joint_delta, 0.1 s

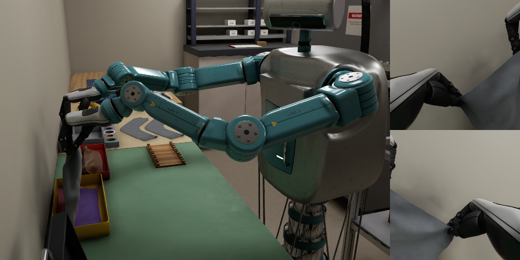R joints 83 22 -62 62 39 -50 43, 755 -156 246, 37 17 -91, 93 -1 37, 0, tips 15 43 125, 25 49 125, 4 48 126. L joints 76 3 -41 57 17 -58 38, 748 49 245, 37 -18 -91, -93 1 -38, 0, tips 12 -42 126, 21 -49 125, 4 -49 126. Torso joints 321. Base. Camera 701 1020 589, -27 -91 -31, -96 28 0

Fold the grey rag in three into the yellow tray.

R486518501542487486522500t502522491i495487494m501492495 L484509499531494489507500t506474491i498514494m501508496 B500500500
